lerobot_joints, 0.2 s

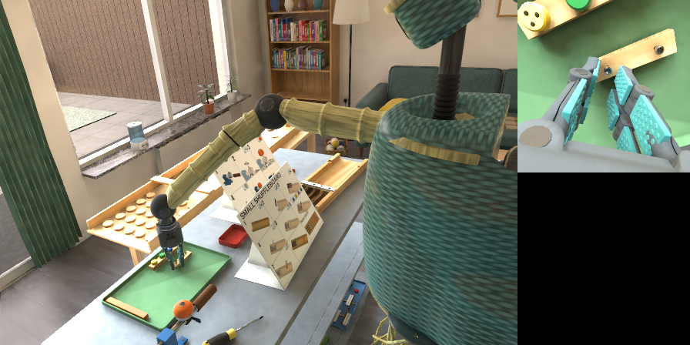R joints 98 -3 43 64 123 54 88, 854 123 39, 0 -1 -100, -57 -82 1, 21. Torso joints 776. Base. Camera -88 845 928, 53 -72 -44, -82 -56 -8
{"j1.pos": 98.1, "j2.pos": -2.9, "j3.pos": 43.1, "j4.pos": 64.3, "j5.pos": 122.9, "j6.pos": 54.1, "j7.pos": 87.8, "grip.pos": 19, "t1.pos": 776.0, "forward.pos": 0.0, "left.pos": 0.0, "turn_left.pos": 0.0}

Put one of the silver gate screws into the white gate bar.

{"j1.pos": 98.0, "j2.pos": -2.5, "j3.pos": 43.4, "j4.pos": 64.5, "j5.pos": 123.0, "j6.pos": 53.7, "j7.pos": 87.4, "grip.pos": 0, "t1.pos": 776.0, "forward.pos": 0.0, "left.pos": 0.0, "turn_left.pos": 0.0}
